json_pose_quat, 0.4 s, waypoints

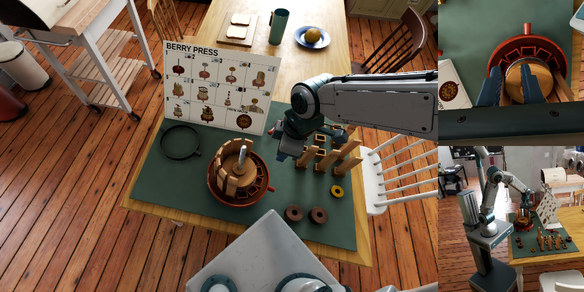R 265 308 244, -1 1 -100, -84 -54 1, 24. Base. Head 52 61. Camera -36 202 763, 30 38 -87, 79 -61 0
{"arm": {"position": [0.265, 0.308, 0.244], "rotation": [0.002, -0.879, 0.477, 0.008], "gripper": 0.024}, "base": [0.000, 0.000, 0.000], "head": [0.911, 1.062]}

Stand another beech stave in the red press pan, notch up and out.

{"arm": {"position": [0.413, 0.274, 0.183], "rotation": [0.002, -0.895, 0.445, 0.004]}}
